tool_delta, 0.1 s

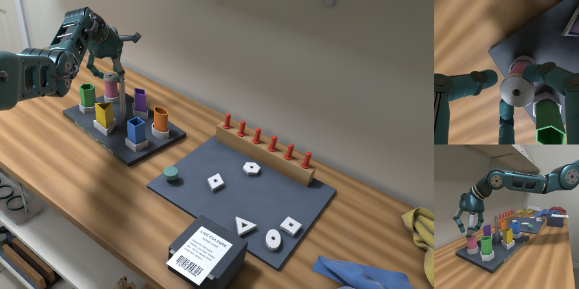R -262 602 1101, 8 96 26, -28 27 -92, 38, tips 0 -21 149, 26 15 151, -26 15 151. Base. Camera 711, 6 61 79, 100 -10 0

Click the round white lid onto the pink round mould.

R500501504499500500485t500498501i489494497m510494497 B500500500
